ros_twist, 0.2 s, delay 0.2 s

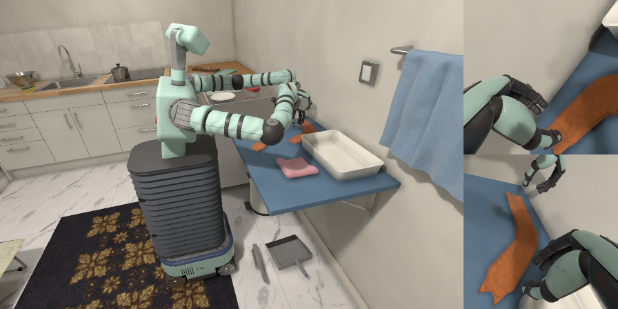R 594 -104 957, 0 0 -100, 91 41 0, 26, tips 13 20 105, 17 58 105, 3 59 105. L 712 62 956, 0 -1 -100, -98 17 0, 34, tips 12 -16 105, 18 -63 106, 3 -62 105. Base. Camera 88 -1061 1436, 15 84 -52, 97 -22 -7

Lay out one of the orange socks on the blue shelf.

right_twist: {linear: {x: 0.001, y: -0.017, z: -0.003}, angular: {x: 0.01, y: -0.01, z: 0.00}}
right_gripper: {position: 0.026}
right_thumb: {thumb_x: 0.000, thumb_y: 0.000, thumb_z: 0.000}
right_index: {index_x: 0.000, index_y: 0.000, index_z: 0.000}
right_middle: {middle_x: 0.000, middle_y: 0.000, middle_z: 0.000}
left_twist: {linear: {x: 0.002, y: -0.015, z: 0.000}, angular: {x: 0.02, y: 0.00, z: 0.00}}
left_gripper: {position: 0.034}
left_thumb: {thumb_x: 0.000, thumb_y: 0.000, thumb_z: 0.000}
left_index: {index_x: 0.000, index_y: 0.000, index_z: 0.000}
left_middle: {middle_x: 0.000, middle_y: 0.000, middle_z: 0.000}
cmd_vel: {linear: {x: 0.000, y: -0.002}, angular: {z: 0.00}}
